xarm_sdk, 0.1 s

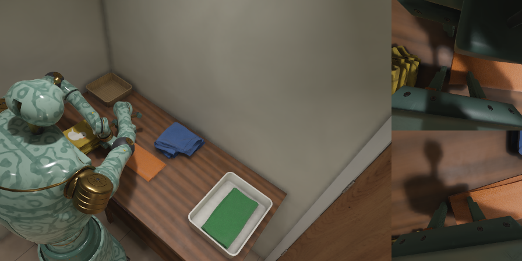R 488 92 17, -5 -11 -99, 1 -99 11, 48. L 402 91 20, 21 -10 -97, 1 -99 11, 48. Base. Camera -138 -698 1249, 57 34 -75, 61 -78 10
right.set_servo_cartesian([488.3, 92.2, 17.3, 173.6, 3.0, 0.2])
right.set_gripper_position(372)
left.set_servo_cartesian([402.4, 91.1, 20.0, 173.7, -12.1, 1.7])
left.set_gripper_position(367)
base.move(0.0, 0.0, 0.0)

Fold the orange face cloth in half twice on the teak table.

right.set_servo_cartesian([487.8, 91.8, 15.9, 173.7, 3.0, 0.1])
left.set_servo_cartesian([402.8, 91.2, 18.0, 173.7, -12.1, 1.7])
base.move(-0.1, 0.0, 0.0)
